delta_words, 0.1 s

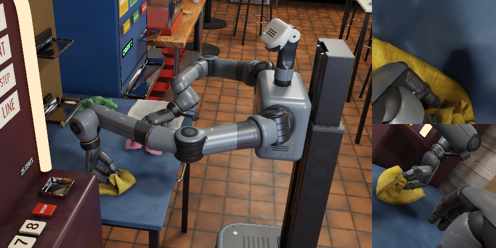R -108 870 1439, -36 90 -22, -78 -43 -46, 48, tips 17 14 123, 26 79 125, 6 79 124, -16 80 121. L -212 900 1254, 78 60 -14, 60 -80 -9, 1, tips 13 -38 123, 24 -53 125, 6 -57 124, -13 -49 121. Base. Camera 1705, 2 48 88, 100 -3 0

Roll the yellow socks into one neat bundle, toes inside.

R right 0 open 1t500500500i500500501m500500500r500500500 L left 6 down 1 near 3 ccw 3 tipright 1 close 1t508467484i498520489m500510495r500500500
